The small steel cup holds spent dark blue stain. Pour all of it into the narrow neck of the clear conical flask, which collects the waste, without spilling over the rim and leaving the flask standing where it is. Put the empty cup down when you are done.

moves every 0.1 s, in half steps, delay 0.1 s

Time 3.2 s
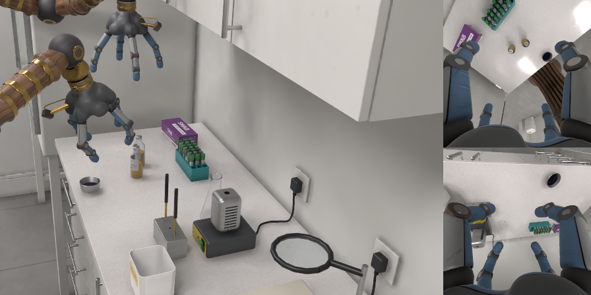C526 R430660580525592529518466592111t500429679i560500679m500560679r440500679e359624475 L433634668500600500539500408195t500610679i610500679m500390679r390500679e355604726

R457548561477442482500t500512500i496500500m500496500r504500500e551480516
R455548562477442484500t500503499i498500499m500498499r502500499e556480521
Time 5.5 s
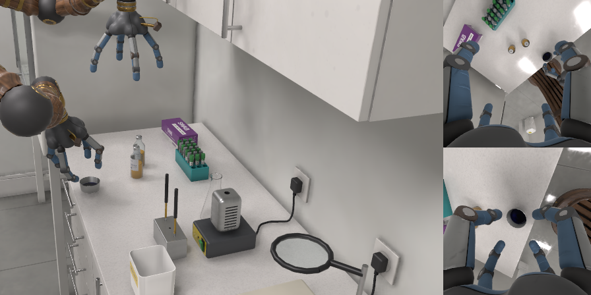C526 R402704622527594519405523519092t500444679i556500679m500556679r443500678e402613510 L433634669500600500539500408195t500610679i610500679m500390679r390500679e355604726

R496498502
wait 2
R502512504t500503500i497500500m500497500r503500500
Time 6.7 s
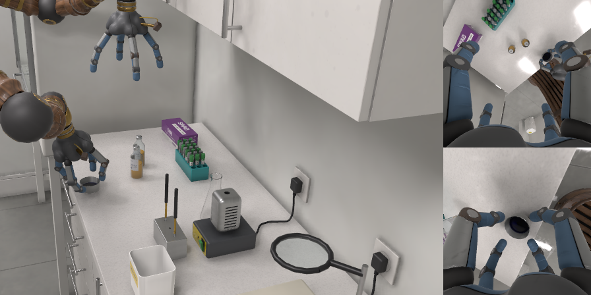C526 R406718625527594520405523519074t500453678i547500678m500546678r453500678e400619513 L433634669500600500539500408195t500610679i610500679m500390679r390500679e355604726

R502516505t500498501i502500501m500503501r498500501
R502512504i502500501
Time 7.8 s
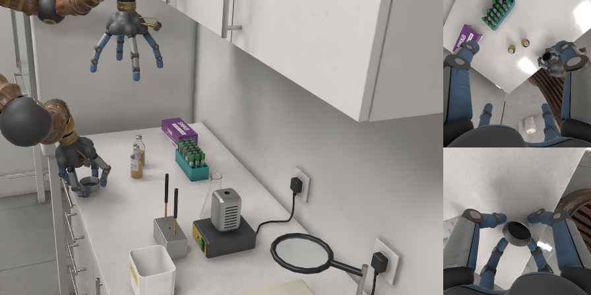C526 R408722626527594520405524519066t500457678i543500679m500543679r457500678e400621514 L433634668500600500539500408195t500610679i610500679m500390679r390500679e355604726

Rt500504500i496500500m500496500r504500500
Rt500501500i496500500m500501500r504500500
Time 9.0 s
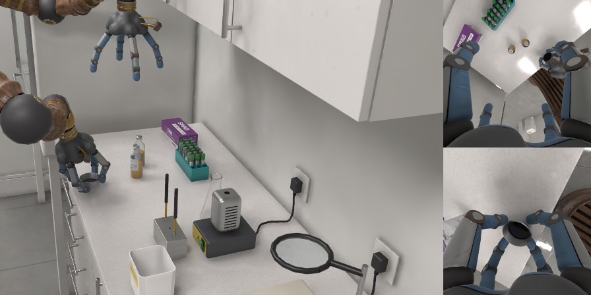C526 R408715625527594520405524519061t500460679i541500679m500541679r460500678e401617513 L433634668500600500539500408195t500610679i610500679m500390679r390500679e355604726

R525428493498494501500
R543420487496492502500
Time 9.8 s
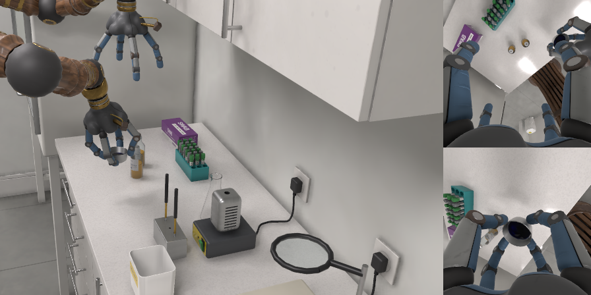C526 R437687616521596519402521504061t500460679i541500679m500541679r460500678e410585505 L433634668500600500539500408195t500610679i610500679m500390679r390500679e355604726

R593464469500490500500
R595470468500488500500
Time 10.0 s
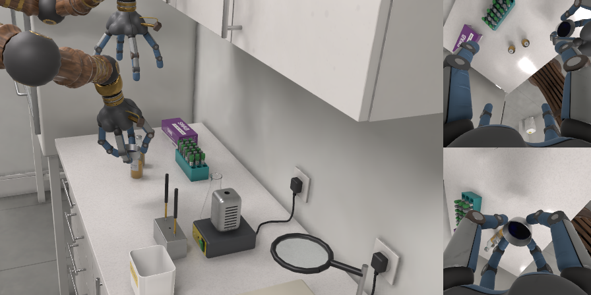C526 R448683613520596520402521500061t500460679i541500679m500541679r460500678e410579503 L433634668500600500539500408195t500610679i610500679m500390679r390500679e355604726

R596474470500488500500
R597478472499490498500
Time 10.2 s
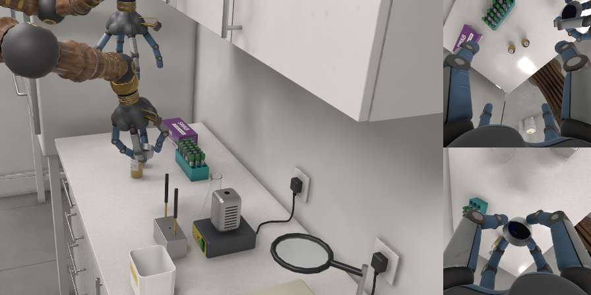C526 R456681610519596521402520496061t500460679i541500679m500541679r460500678e410577503 L433634668500600500539500408195t500610679i610500679m500390679r390500679e355604726

R596482470498490495500
R596484470497490493500
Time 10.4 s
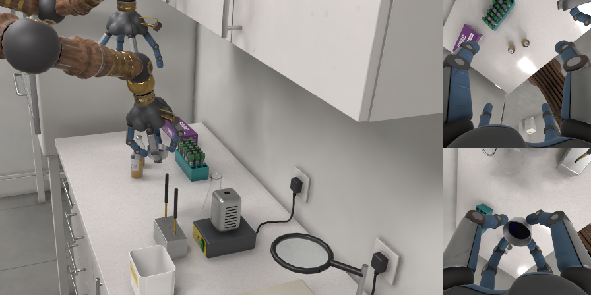C526 R470679606519596521403521491061t500460679i541500679m500541679r460500678e411575504 L433634668500600500539500408195t500610679i610500679m500390679r390500679e355604726

R596488470492490488500
R596492470491490484500
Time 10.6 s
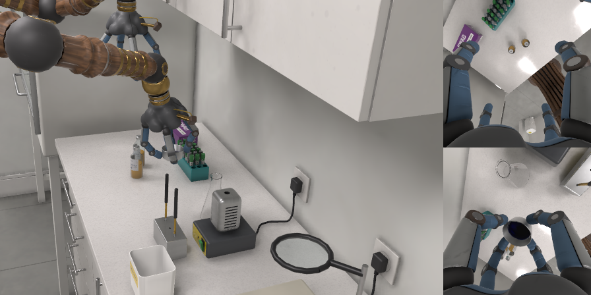C526 R481678602521596520404524486061t500460679i541500679m500541679r460500678e412574505 L433634668500600500539500408195t500610679i610500679m500390679r390500679e355604726

R596494470489490481500e517496534
R594498471486490480500
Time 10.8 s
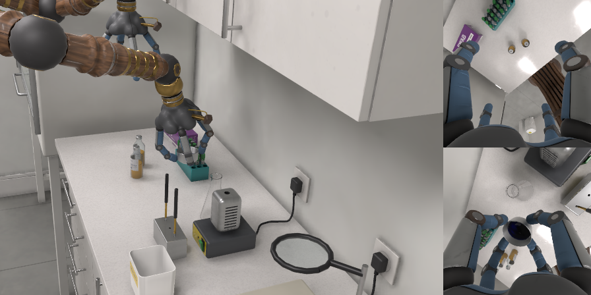C526 R492677598526595517406529481061t500460679i541500679m500541679r460500678e413574508 L433634668500600500539500408195t500610679i610500679m500390679r390500679e355604726

R594500471486490478500
R592504472487490475500i495502498m501494498
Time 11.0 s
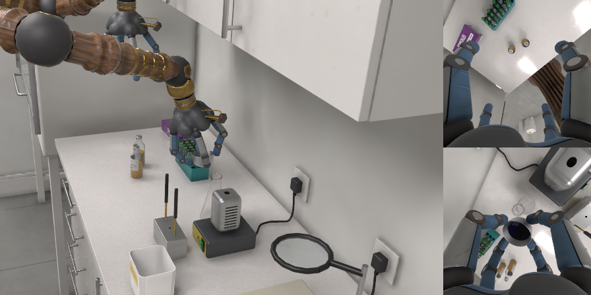C526 R504678595532594513409535476061t500460679i540500679m500541679r460500678e415574512 L433634669500600500539500408195t500610679i610500679m500390679r390500679e355604726

R584506473489492476500e515512537
R574508475491494480500
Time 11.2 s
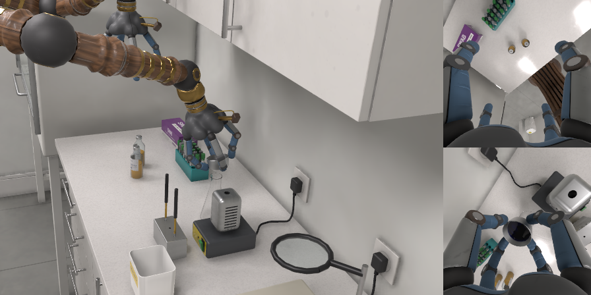C526 R512678592538592511413539472061t500460679i540500679m500541679r460500678e416575513 L433634669500600500539500408195t500610679i610500679m500390679r390500679e355604726

R561508479493494485500
R545510484496496491500
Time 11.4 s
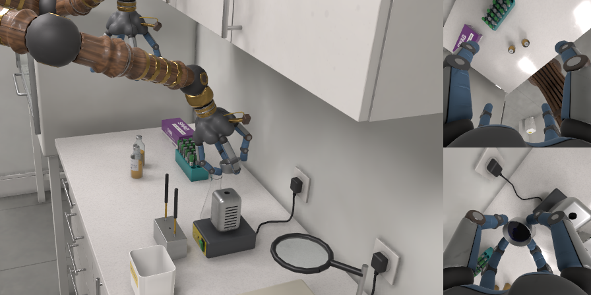C526 R522680589543590510416544468061t500460679i541500679m500541679r460500678e417576518 L433634668500600500539500408195t500610679i610500679m500390679r390500679e355604726

R533508490497498493500
R520506495
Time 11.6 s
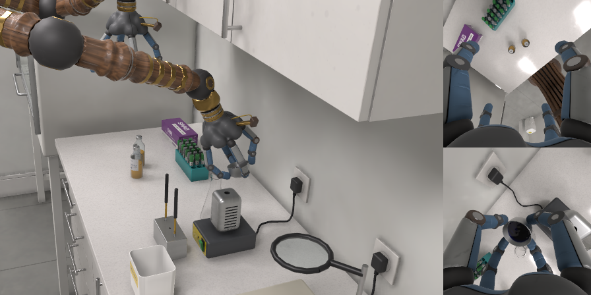C526 R526681588545589509417545467061t500460679i541500679m500541679r460500678e418578519 L433634668500600500539500408195t500610679i610500679m500390679r390500679e355604726

R507502497
R497498499499500498500
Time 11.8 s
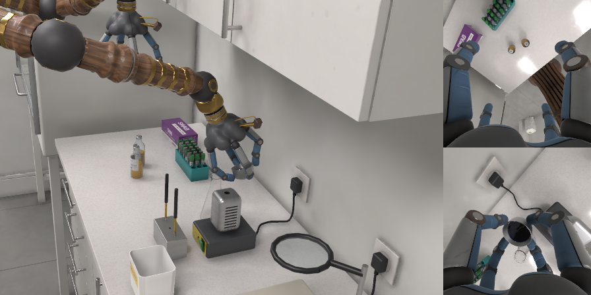C526 R528681587546589509418546466061t500460679i541500679m500541679r460500678e418579521 L433634669500600500539500408195t500610679i610500679m500390679r390500679e355604726

hold
hold
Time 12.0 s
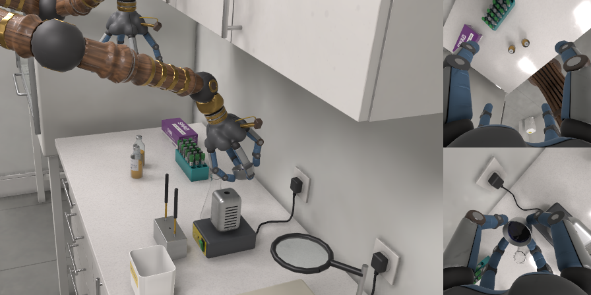C526 R528681587546588509418546466061t500460679i541500679m500541679r460500678e418579521 L433634669500600500539500408195t500610679i610500679m500390679r390500679e355604726

hold
hold
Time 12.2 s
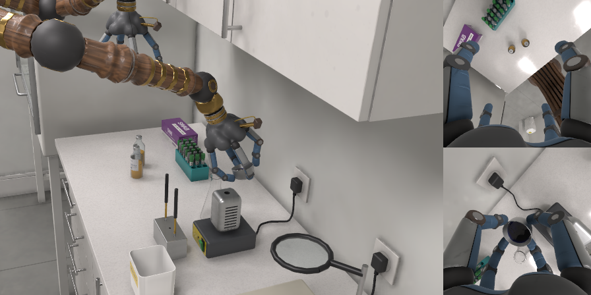C526 R528681587546588509418546466061t500460679i541500679m500541679r460500678e418579521 L433634668500600500539500408195t500610679i610500679m500390679r390500679e355604726

hold
hold
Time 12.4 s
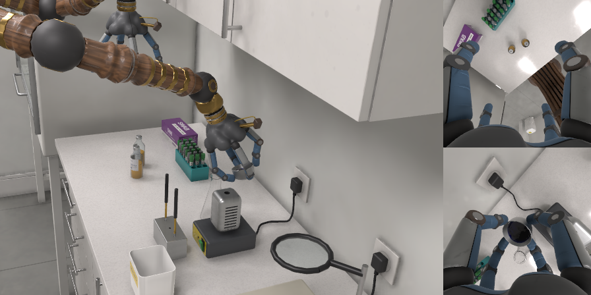C526 R528681587546588509418546466061t500460679i541500679m500541679r460500678e418579521 L433634668500600500539500408195t500610679i610500679m500390679r390500679e355604726

hold
hold
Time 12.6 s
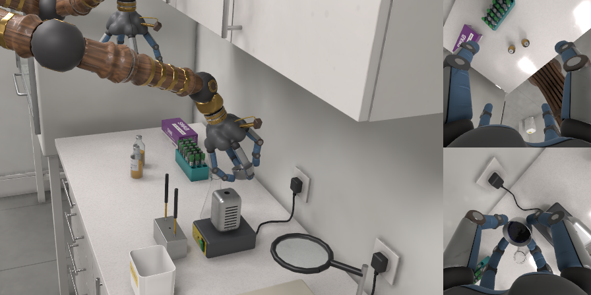C526 R528682587546588509418546466061t500460679i541500679m500541679r460500678e418579521 L433634668500600500539500408195t500610679i610500679m500390679r390500679e355604726

R496496502
Ri495500498m502494498
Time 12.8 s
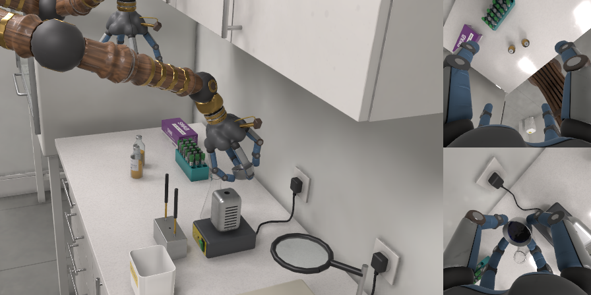C526 R528681587546588509418546466061t500460679i541500679m500541679r460500678e418579521 L433634668500600500539500408195t500610679i610500679m500390679r390500679e355604726

hold
hold
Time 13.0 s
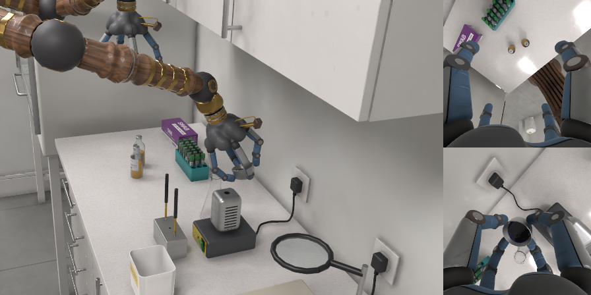C526 R528681587546588509418546466061t500460679i541500678m500541679r460500678e418579521 L433634668500600500539500408195t500610679i610500679m500390679r390500679e355604726

hold
hold
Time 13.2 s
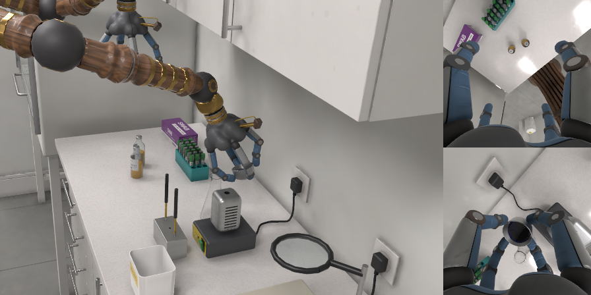C526 R528681587546588509418546466061t500460679i541500678m501541679r460500678e418579521 L433634668500600500539500408195t500610679i610500679m500390679r390500679e355604726

hold
hold
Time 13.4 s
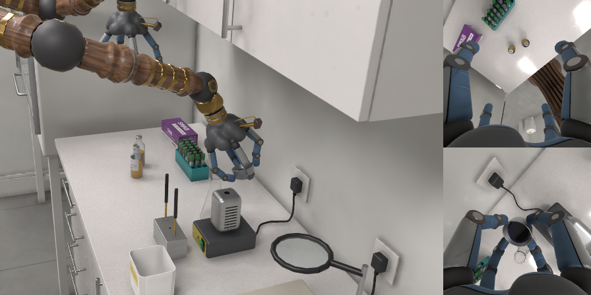C526 R528681587546588509418546466061t500460679i541499678m501541679r460500678e418579521 L433634668500600500539500408195t500610679i610500679m500390679r390500679e355604726

hold
hold
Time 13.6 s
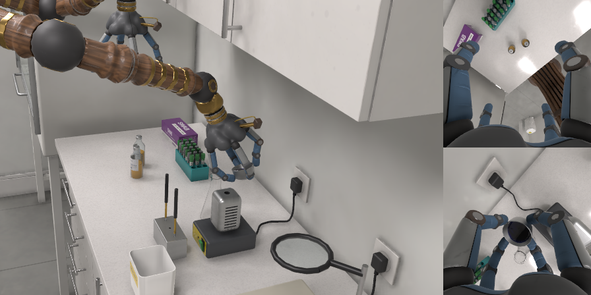C526 R528681587546588509418546466061t500460679i541499678m501541679r460500678e418579521 L433634668500600500539500408195t500610679i610500679m500390679r390500679e355604726

R495496502
R488498503498500495500
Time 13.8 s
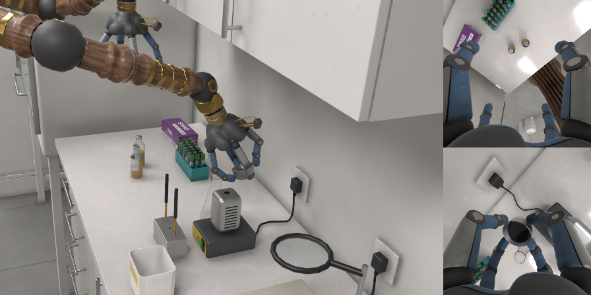C526 R528681587546588509418546466061t500460679i541499678m501541679r460500678e418579521 L433634668500600500539500408195t500610679i610500679m500390679r390500679e355604726

R479498507496500491500
R468498512495500489500
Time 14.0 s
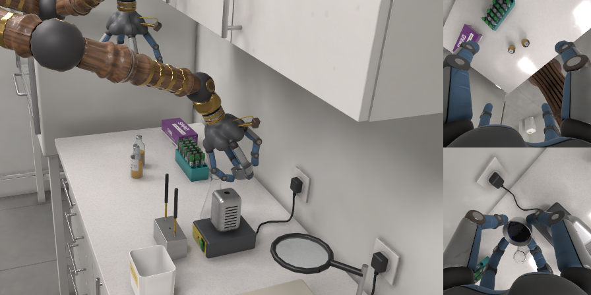C526 R526682588549587507420548465061t500460679i541499678m501541679r460500678e418578519 L433634668500600500539500408195t500610679i610500679m500390679r390500679e355604726

R461500515494500487500
R456502515492500488500e500498500
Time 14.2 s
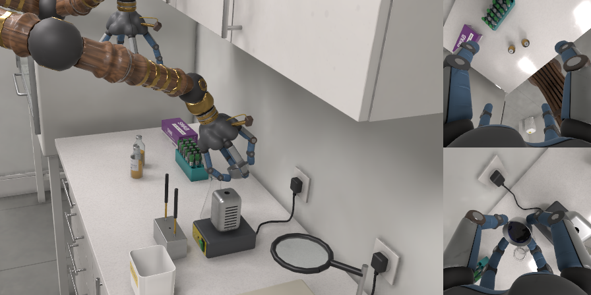C526 R522682589553585505422551464061t500460679i541499678m501541679r460500678e417578517 L433634668500600500539500408195t500610679i610500679m500390679r390500679e355604726

R456502515493500490500e502500504
R465502514494500492500e499506503
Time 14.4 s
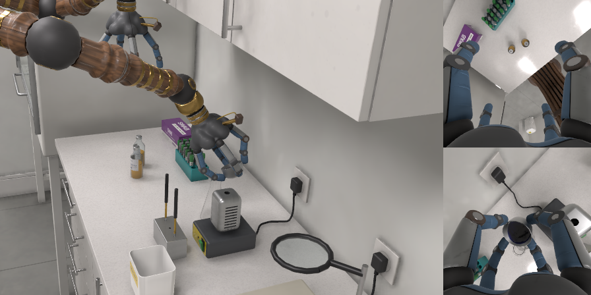C526 R518682591557582503424554463061t500460679i541499678m501541679r460500678e417577517 L433634668500600500539500408195t500610679i610500679m500390679r390500679e355604726

R472502510496500491500t500503498i494502498m500494498r503500499e499510503
R482500508496500491500
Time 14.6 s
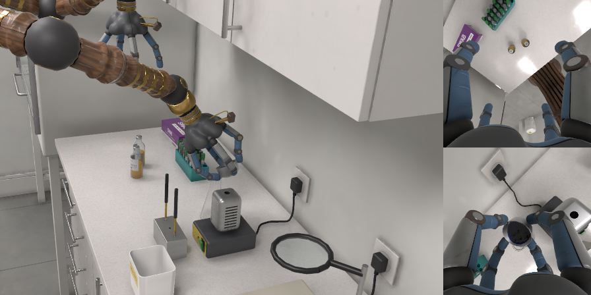C526 R516683592558581502425555462061t500460679i541499678m501541679r460500678e417577516 L433634669500600500539500408195t500610679i610500679m500390679r390500679e355604726

R491498504497500493500
R495496502498500495500
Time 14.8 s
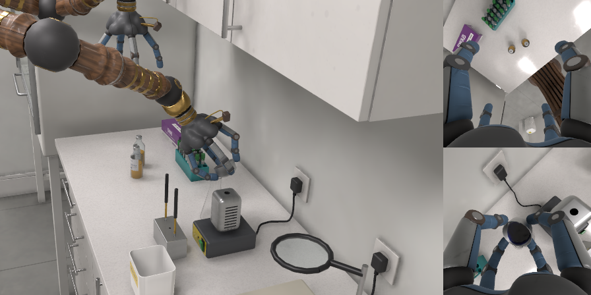C526 R515683592562579501428557461061t500460678i540500678m500541679r460500678e416578516 L433634668500600500539500408195t500610679i610500679m500390679r390500679e355604726

R494496501496500495500
R494498501495500494500
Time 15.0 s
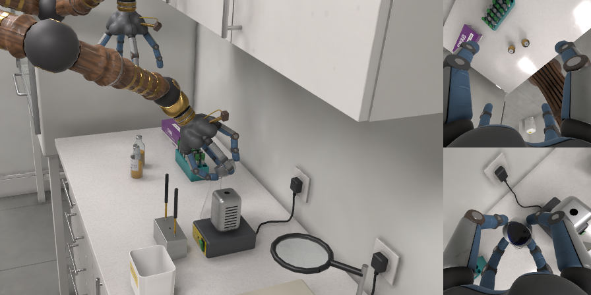C526 R514683592563578500429558460061t500460678i540500678m500541679r460500678e416578516 L433634668500600500539500408195t500610679i610500679m500390679r390500679e355604726

R495498502497500493500
R495498502497500493500
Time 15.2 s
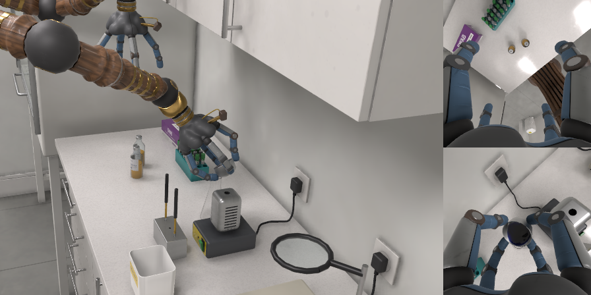C526 R514683592565576499430559459061t500460678i540500678m500541679r460500678e416579516 L433634668500600500539500408195t500610679i610500679m500390679r390500679e355604726

R496496502497500493500
R495496502497500493500
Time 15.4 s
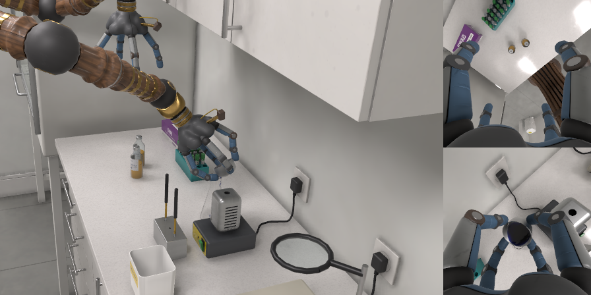C526 R514682592567574498432560459061t500460678i540500678m500541679r460500678e416580516 L433634669500600500539500408195t500610679i610500679m500390679r390500679e355604726

R495498502497500493500
R495498502497500493500
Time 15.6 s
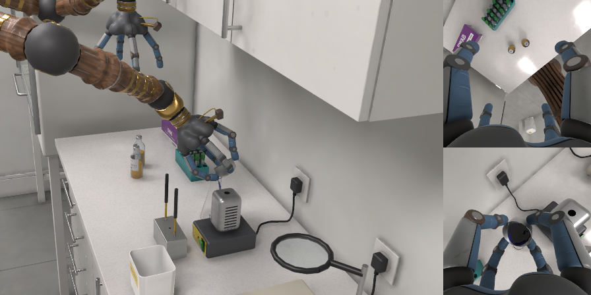C526 R514682592569572497434562458061t500460678i540500678m500541679r460500678e416580516 L433634668500600500539500408195t500610679i610500679m500390679r390500679e355604726

R495496502497500493500
R496496502497500493500
